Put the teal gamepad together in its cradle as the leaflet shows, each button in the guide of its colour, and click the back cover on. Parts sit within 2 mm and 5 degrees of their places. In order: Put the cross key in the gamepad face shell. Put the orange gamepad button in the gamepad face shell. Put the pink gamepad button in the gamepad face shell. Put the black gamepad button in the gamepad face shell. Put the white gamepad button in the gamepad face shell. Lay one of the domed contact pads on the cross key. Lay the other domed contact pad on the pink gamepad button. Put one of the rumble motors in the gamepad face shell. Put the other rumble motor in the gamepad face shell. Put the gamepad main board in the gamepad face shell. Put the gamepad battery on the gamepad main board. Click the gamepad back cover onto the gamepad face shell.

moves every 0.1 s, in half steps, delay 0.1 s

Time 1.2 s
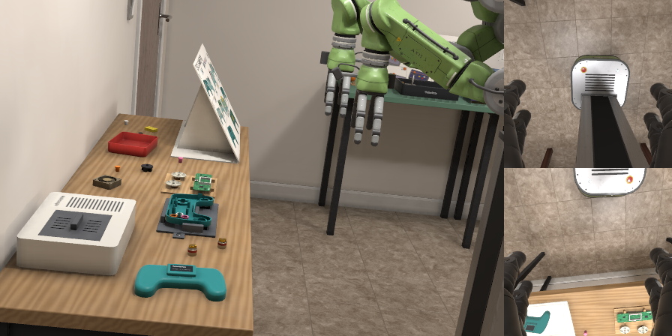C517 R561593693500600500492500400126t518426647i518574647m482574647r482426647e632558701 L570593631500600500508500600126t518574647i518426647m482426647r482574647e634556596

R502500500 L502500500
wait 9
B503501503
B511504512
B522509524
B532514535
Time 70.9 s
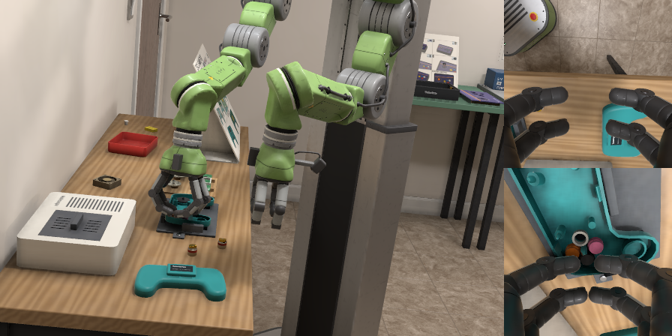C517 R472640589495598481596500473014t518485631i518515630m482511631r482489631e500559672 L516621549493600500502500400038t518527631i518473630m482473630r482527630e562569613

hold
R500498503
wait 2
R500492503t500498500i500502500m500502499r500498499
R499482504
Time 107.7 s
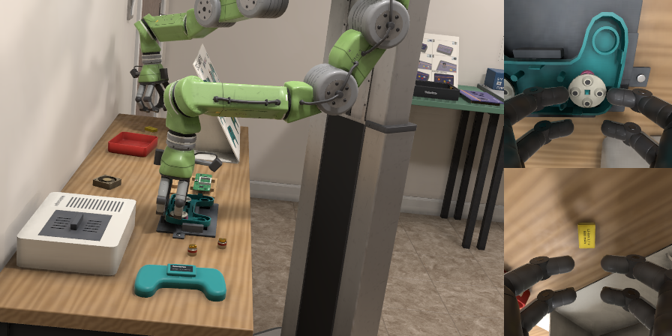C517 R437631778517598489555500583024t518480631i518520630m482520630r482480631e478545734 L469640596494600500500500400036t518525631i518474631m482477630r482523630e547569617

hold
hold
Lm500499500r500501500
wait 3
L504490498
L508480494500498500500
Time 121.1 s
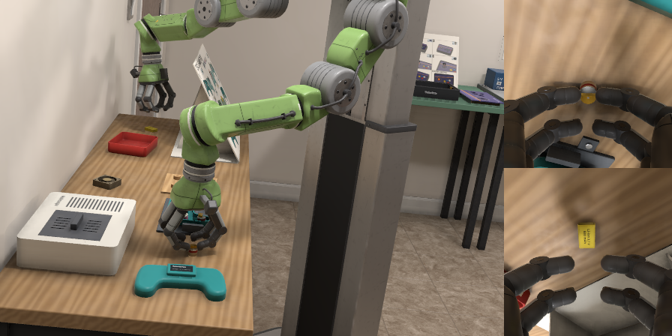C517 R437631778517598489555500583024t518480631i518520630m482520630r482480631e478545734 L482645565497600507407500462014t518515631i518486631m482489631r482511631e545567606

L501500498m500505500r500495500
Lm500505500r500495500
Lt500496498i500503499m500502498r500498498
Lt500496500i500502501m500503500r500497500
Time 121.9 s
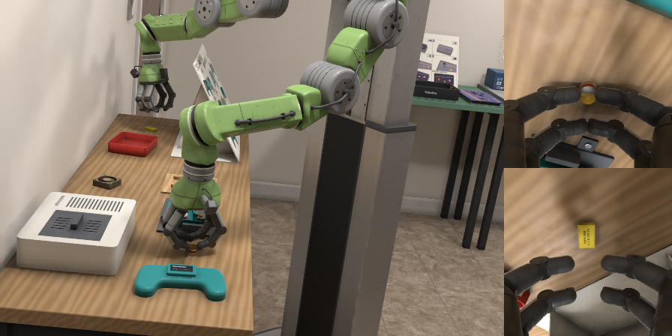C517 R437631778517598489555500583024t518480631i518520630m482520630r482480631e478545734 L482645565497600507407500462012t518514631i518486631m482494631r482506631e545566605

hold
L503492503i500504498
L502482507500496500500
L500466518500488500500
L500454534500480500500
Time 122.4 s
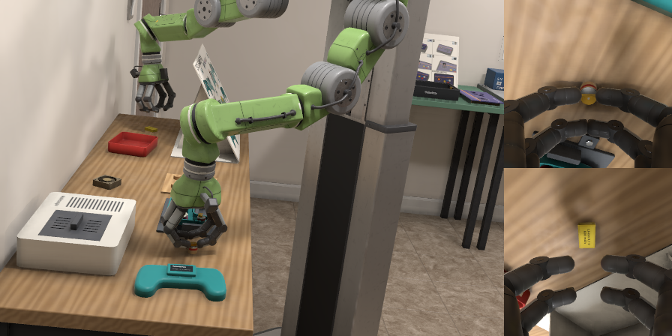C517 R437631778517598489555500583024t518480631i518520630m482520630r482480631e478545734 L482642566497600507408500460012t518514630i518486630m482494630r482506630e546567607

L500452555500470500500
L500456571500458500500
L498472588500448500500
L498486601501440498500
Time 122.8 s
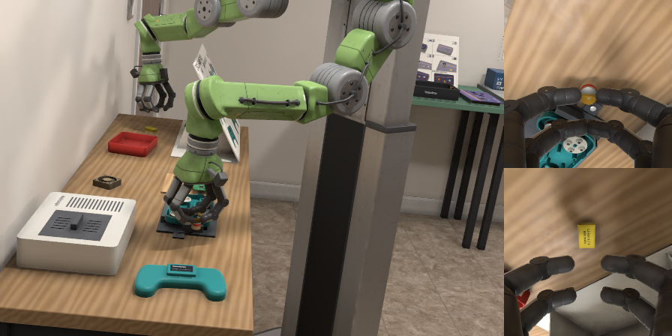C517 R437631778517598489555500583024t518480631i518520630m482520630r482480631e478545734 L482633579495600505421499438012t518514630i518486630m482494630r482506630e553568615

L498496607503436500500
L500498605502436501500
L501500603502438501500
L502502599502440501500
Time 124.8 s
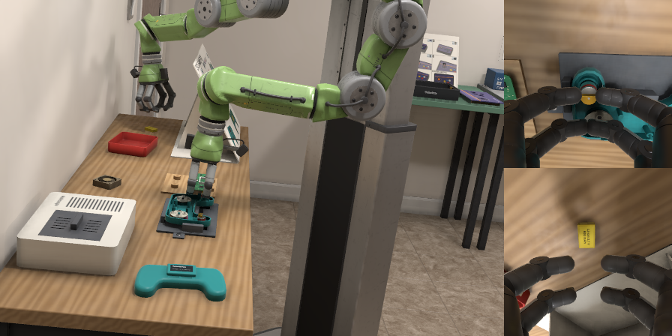C517 R437631778517598489555500583024t518480631i518520630m482520630r482480631e478545734 L481639622490600500502500400012t518514631i518486630m482494631r482506631e564572623

L502502501
L503504500
hold
L501500498
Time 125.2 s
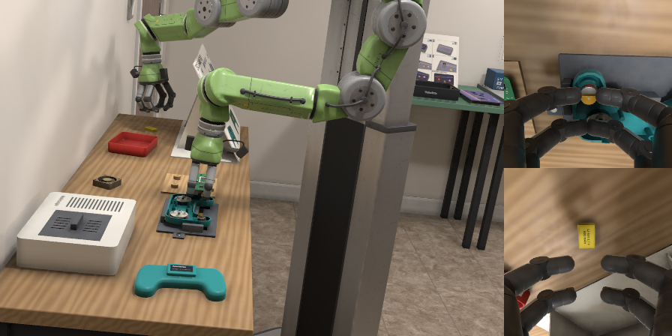C517 R437631778517598489555500583024t518480631i518520630m482520630r482480631e478545734 L481639623490600500502500400012t518514631i518486630m482494631r482506631e564572623

hold
hold
L503502500
hold
L503502500
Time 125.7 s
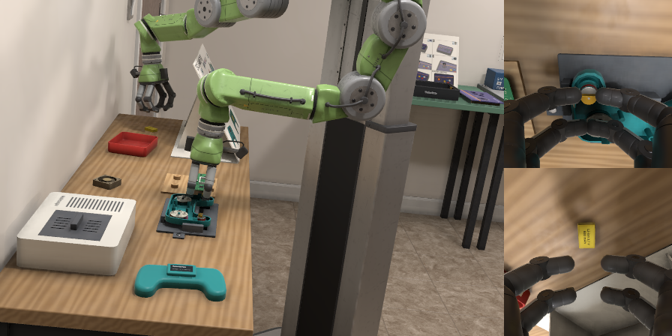C517 R437631778517598489555500583024t518480631i518520630m482520630r482480631e478545734 L481640623490600500502500400012t518514631i518486630m482494631r482506631e564572623

Lt500498499i500504498m500504498r500496498
Lt500499499i500501499m500501499r500499499
L501500498t500501500i500499500m500499500r500501500
Lt500502500m500499500r500501500
Lt500503500i500498500m500498500r500502500
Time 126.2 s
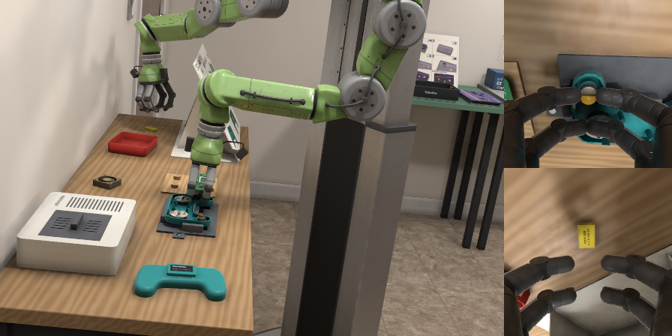C517 R437631778517598489555500583024t518480631i518520630m482520630r482480631e478545734 L481640623490600500502500400013t518515631i518485630m482493631r482507631e564572623

Lt500503500i500497500m500498500r500502500
Lt500504500i500494500m500490500r500510500
Lt500501500i500497500
Li500499500
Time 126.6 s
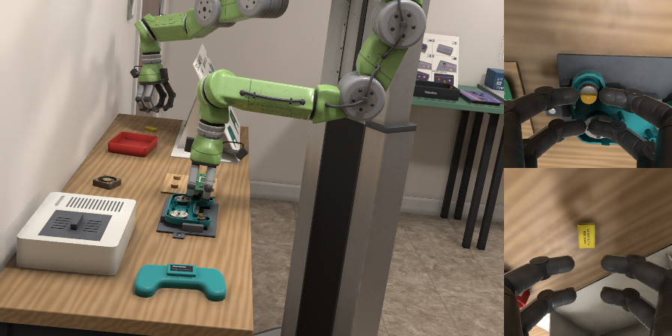C517 R437631778517598489555500583024t518480631i518520630m482520630r482480631e478545734 L481640622490600500502500400021t518519631i518481630m482487631r482512631e564572623

Li500502500
Lt500499500
hold
Lm500500499r500500499
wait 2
L503492500
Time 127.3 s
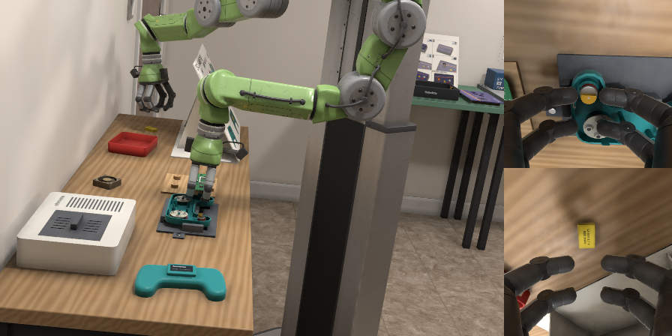C517 R437631778517598489555500583024t518480631i518520630m482520630r482480631e478545734 L481640622490600500502500400019t518518631i518483630m482482630r482517630e564572623

L502482501
L502474510
L502470520t500503500i500497500m500497500r500503500
L499478536t500509500i500491500m500491500r500509500
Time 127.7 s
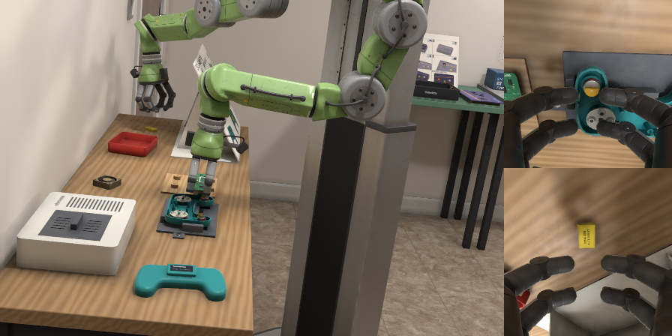C517 R437631778517598489555500583024t518480631i518520630m482520630r482480631e478545734 L481635625490600500502500400020t518518631i518482630m482482630r482518630e565572623

L494488556t500512501i500488500m500489500r500512500
L493496576500500497500m500491500
L493500589
L493500594t500501500
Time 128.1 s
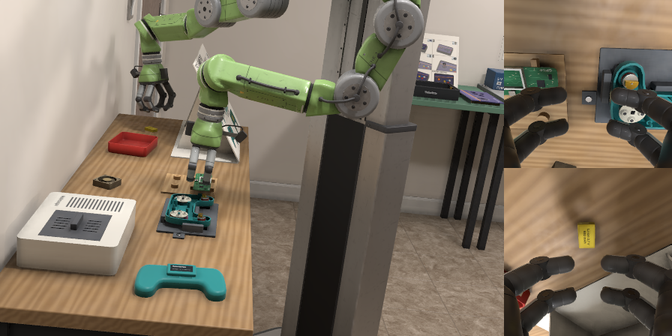C517 R437631778517598489555500583024t518480631i518520630m482520630r482480631e478545734 L479634640491600499502499400043t518530632i518471630m482471630r482529630e561571625

L493500591501502498500t500500499
L495500580503502497500
L496498563
L499498541
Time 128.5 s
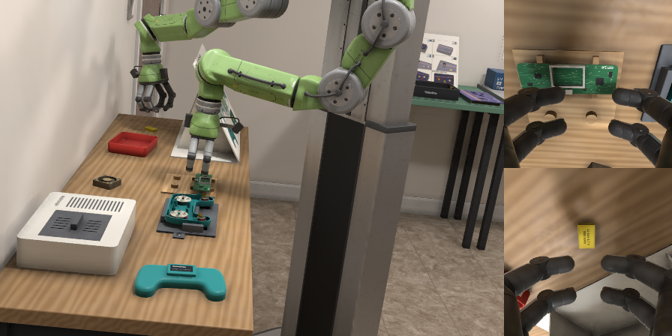C517 R437631778517598489555500583024t518480631i518520630m482520630r482480631e478545733 L478634657493600499501499400043t518530631i518470630m482471630r482529630e554571629

L500500524
hold
L502498501
L501498498500500500500
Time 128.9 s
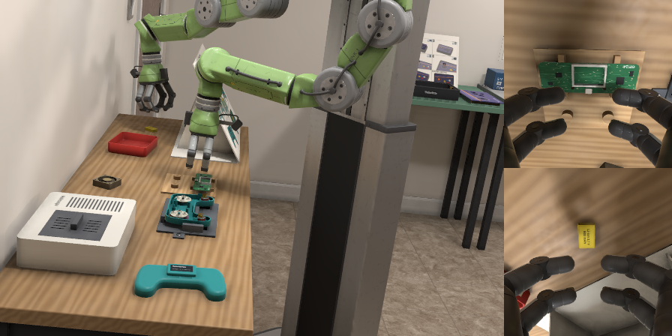C517 R437631778517598489555500583024t518480631i518520630m482520630r482480631e478545733 L478634660493600500501500400044t518530631i518470630m482471630r482529630e553570630

hold
hold
L503504500
L503510500
L501518498
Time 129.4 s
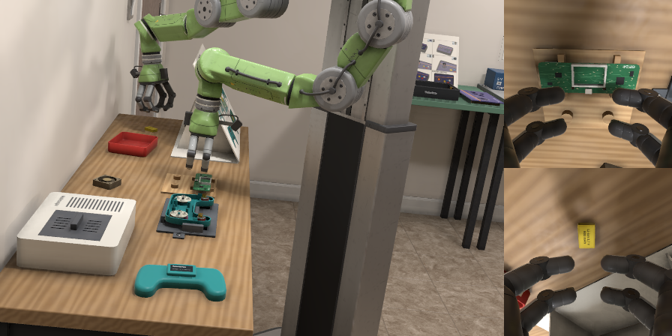C517 R437631778517598489555500583024t518480631i518520630m482520630r482480631e478545734 L477635660493600500501500400044t518530631i518470630m482471630r482529630e553570630

L501524498
L503528500
L503528500
L503522500
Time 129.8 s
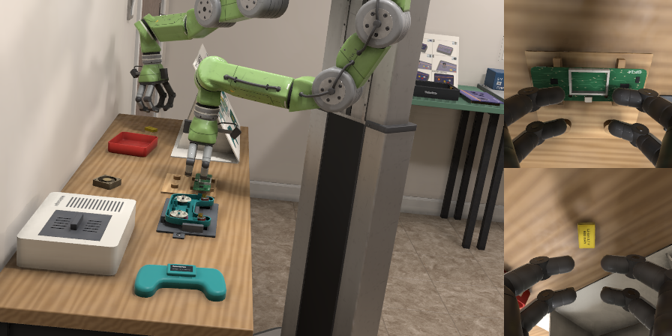C517 R437631778517598489555500583024t518480631i518520630m482520630r482480631e478545734 L477641660493600500501500400044t518530631i518470630m482471630r482529630e553571630

L503512500
L501504498
hold
hold
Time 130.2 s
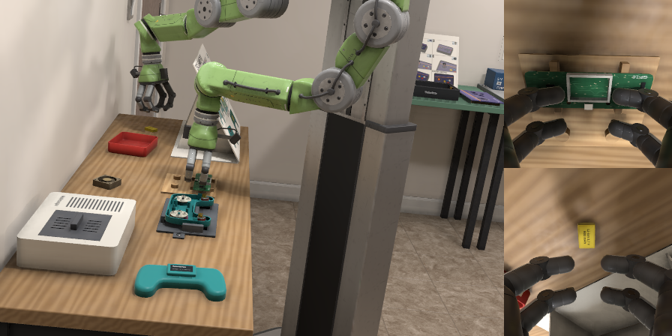C517 R437631778517598489555500583024t518480631i518520630m482520630r482480631e478545734 L477643660493600500501500400044t518530631i518470630m482471630r482529630e552571630

hold
Lt500494500i500505500m500505500r500495500
Li500510500m500510500r500490500
Li500505500m500505500r500495500
L503500500t500502500i500499500m500505500r500495500
Lt500500499i500502499m500501499r500499499
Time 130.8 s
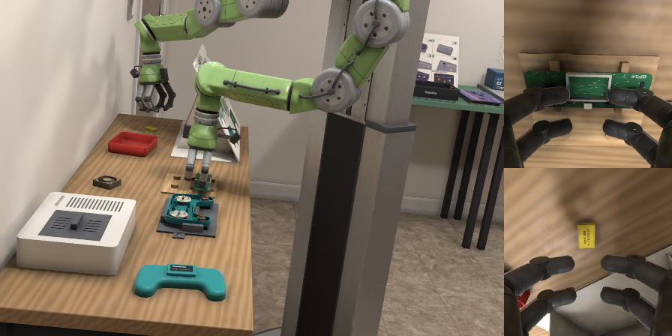C517 R437631778517598489555500583024t518480631i518520630m482520630r482480631e478545734 L477643660493600500501500400036t518526631i518474631m482477630r482523630e553571630

Lt500499498i500505498m500503498r500497498
Lt500498499
Lt500496499i500506499m500504499r500496499
hold
hold
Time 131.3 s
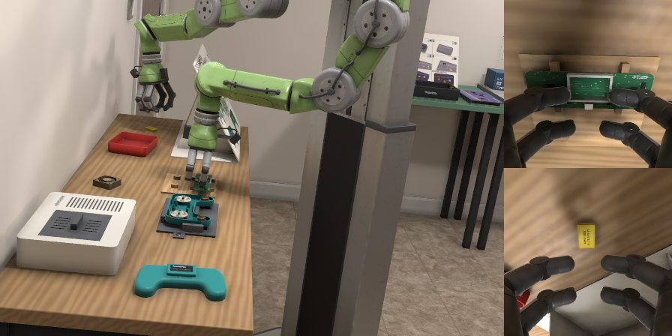C517 R437631778517598489555500583024t518480631i518520630m482520630r482480631e478545734 L477643660493600500501500400036t518527630i518475630m482481629r482519629e553571630

hold
L501492496
L501482490
L498466477
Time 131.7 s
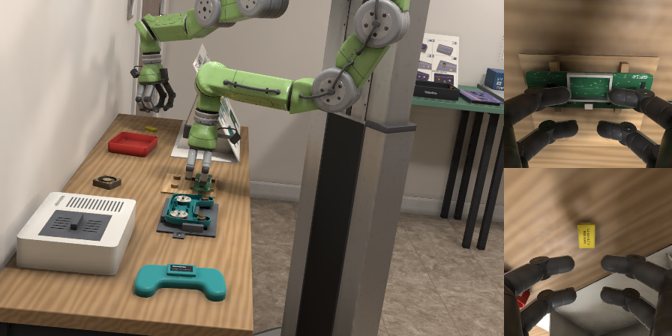C517 R437631778517598489555500583024t518480631i518520630m482520630r482480631e478545734 L477642660493600500501500400035t518526631i518475631m482483628r482517628e553571630

L494456461
L491462440
L489474420
L487486402
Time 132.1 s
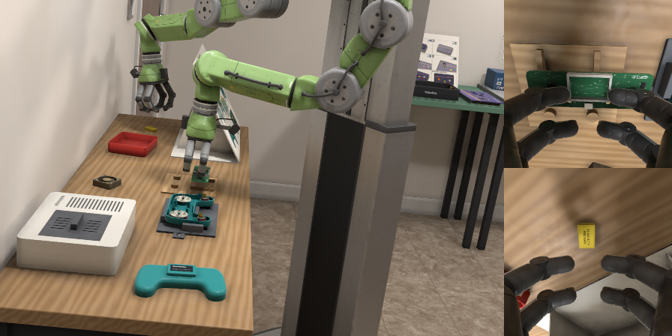C517 R437631778517598489555500583024t518480631i518520630m482520630r482480631e478545734 L476634650493600500501500400035t518526631i518475631m482483628r482517628e555571627

L484496389
L483498385
L483498388497502500500
L484498399
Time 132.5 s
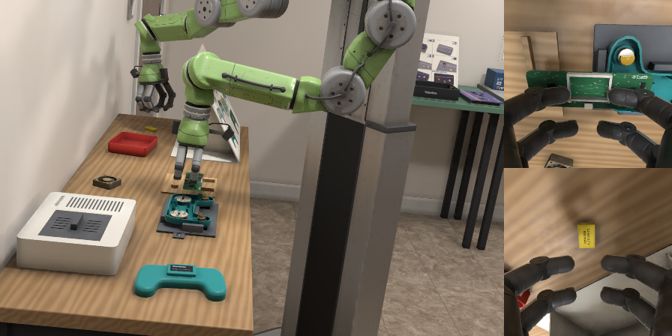C517 R437631778517598489555500583024t518480631i518520630m482520630r482480631e478545734 L472633626493600501501501400035t518526631i518475631m482483628r482517628e553570623

L486500415
L492504435
L495508454
L498510475
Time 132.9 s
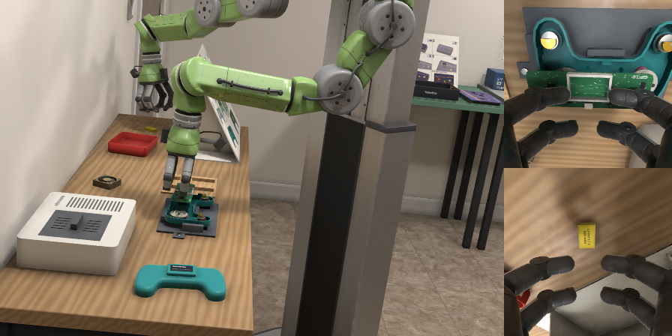C517 R437631778517598489555500583024t518480631i518520630m482520630r482480631e478545734 L469634610493600500500500400035t518526631i518475631m482483628r482517628e550570620

L501508490
L503506497
hold
hold
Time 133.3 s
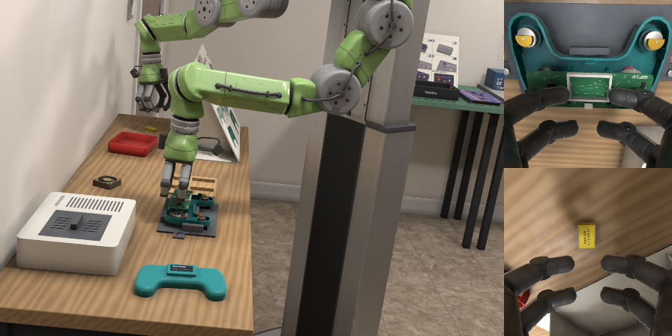C517 R437631778517598489555500583024t518480631i518520630m482520630r482480631e478545734 L469636607493600499500499400035t518526631i518475631m482483628r482517628e549570620

hold
L503500500502500501500
L503502500504500501500
L503504500
hold
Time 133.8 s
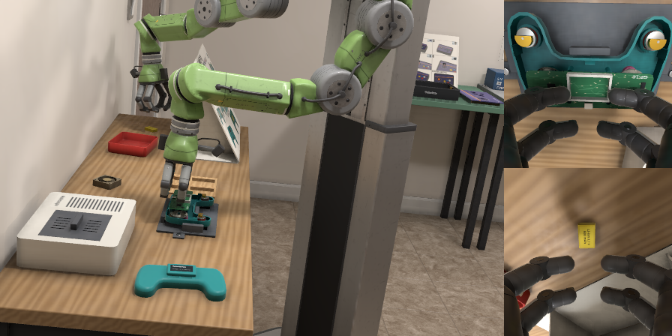C517 R437631778517598489555500583024t518480631i518520630m482520630r482480631e478545734 L469636607493600501500501400035t518526631i518475631m482483628r482517628e550570620

L503502500
L503502500t500497499i500507497
L503504500
L501504498
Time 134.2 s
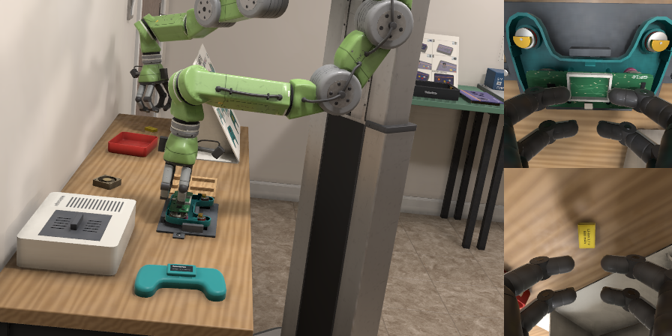C517 R437631778517598489555500583024t518480631i518520630m482520630r482480631e478545734 L469637608493600501500501400035t518527631i518475631m482483628r482517628e550570620

hold
hold
hold
L503500500
L503502500
